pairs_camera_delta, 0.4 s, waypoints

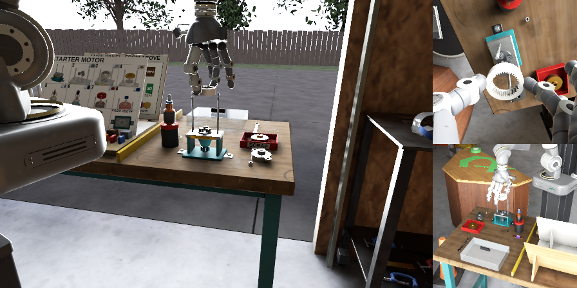R -31 -166 814, -2 94 34, 53 -28 80, 52, tips 0 -39 176, 30 94 176, 0 37 178, -30 94 176. Base. Camera 329, 1 -94 -34

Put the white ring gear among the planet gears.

position x=-1 y=+75 z=+27 rotation rx=-0.2 ry=+0.1 rz=+0.0 grip=-15 thumb thumb_x=+0 thumb_y=+10 thumb_z=-2 index index_x=+0 index_y=+0 index_z=+0 middle middle_x=+0 middle_y=-15 middle_z=-3 ring ring_x=+0 ring_y=+0 ring_z=+0
